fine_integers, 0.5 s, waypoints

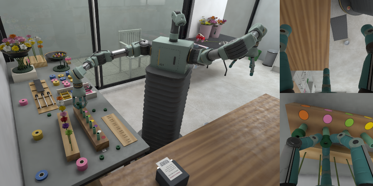R 586 -433 112, 4 2 -100, 77 64 4, 18, tips 0 -17 146, 14 8 145, -16 8 145. L 47 504 405, 0 0 -100, 0 -100 0, 142, tips 0 82 147, 71 -41 147, -71 -41 147. Base. Camera 1363 370 858, -78 -36 -51, -44 90 4
58633,-43317,11152,13172,28158,521,1826,0,-1747,14550,1363,844,14473,-1592,814,14532,4675,50380,40510,31395,1,-24,14210,0,8201,14657,7109,-4105,14652,-7110,-4103,14653,0,0,0

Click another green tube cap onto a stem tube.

58604,-43493,12785,13193,28218,432,376,0,523,13216,-1342,-653,12671,1339,-735,12378,4721,50338,40531,31404,2,-22,14210,0,8202,14656,7110,-4105,14652,-7111,-4104,14652,4,-13,-1
